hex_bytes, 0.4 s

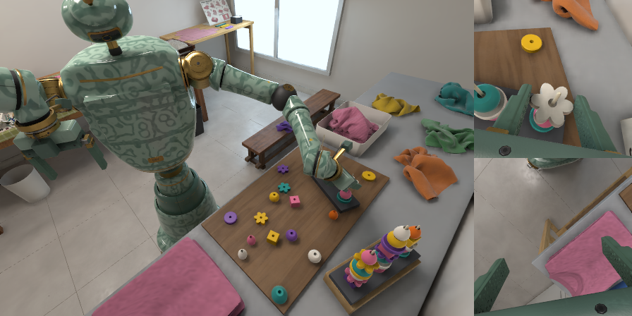R -427 363 386, 0 100 0, 98 0 22, 110. L 327 598 496, 70 68 24, 33 0 -94, 50. Base. Camera 733, -6 68 73, 100 9 0

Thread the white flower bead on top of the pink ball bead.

8008008008008008000006A9805929800800800A56800800800
